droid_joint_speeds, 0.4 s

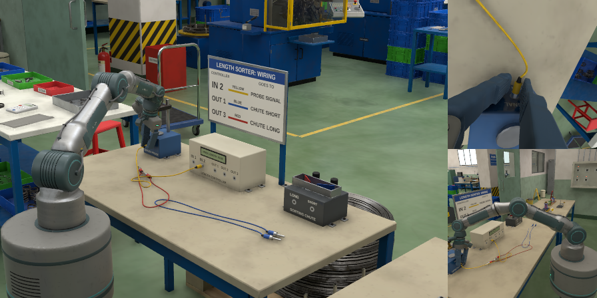R joints -6 56 55 15 62 23, 776 142 878, 9 24 -97, 38 89 26, 22. Torso joints 103. Base. Camera -1452 -1263 1735, 86 40 -32, 42 -91 1

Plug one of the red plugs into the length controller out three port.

[0.04, -0.29, 0.34, 0.06, 0.06, -0.49, 0.76, 0.000, 0.000, 0.000, 0.000]
